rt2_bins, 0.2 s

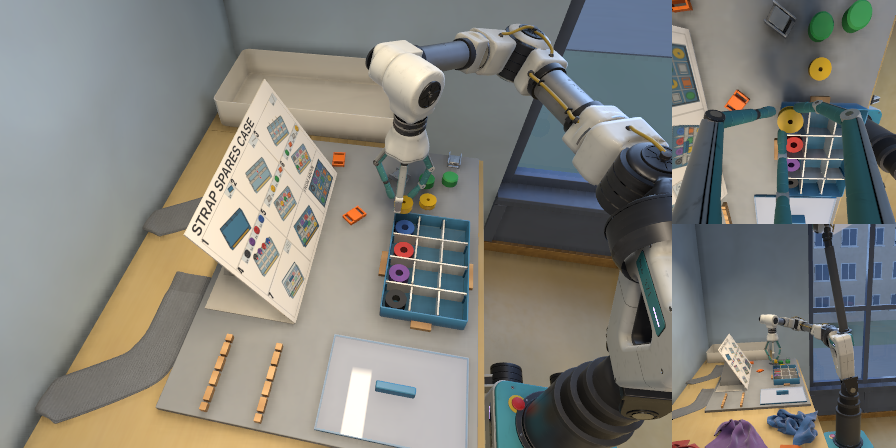R 464 -281 97, 0 -1 -100, -87 50 -1, 35, tips 0 -21 198, 23 10 199, -23 10 199. Base. Camera 464 353 816, 14 -60 -79, -98 -18 -3

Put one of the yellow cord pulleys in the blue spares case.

0 114 163 126 128 128 128 227 128 128 128 128 128 128 128 128 128 128 128 128
